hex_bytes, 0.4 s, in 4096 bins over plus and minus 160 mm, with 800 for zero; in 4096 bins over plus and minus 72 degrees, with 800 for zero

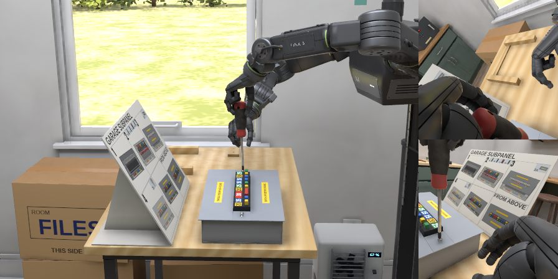R 99 504 1721, 11 81 -58, -89 -17 -41, 18, tips 13 24 104, 20 54 105, 5 55 105, -8 34 56, -18 33 50. L 83 372 1583, 1 100 -1, 80 -1 -60, 26, tips 12 -20 104, 20 -59 106, 5 -59 105, -8 -36 47, -18 -35 43. Base. Camera 619, 0 27 96, 100 1 0

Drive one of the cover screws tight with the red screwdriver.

800800800800800800C6A80080080080080080080080080080080080080080080081B8528098017F133EDCF800800800800800800800800800800800800800800800800800800
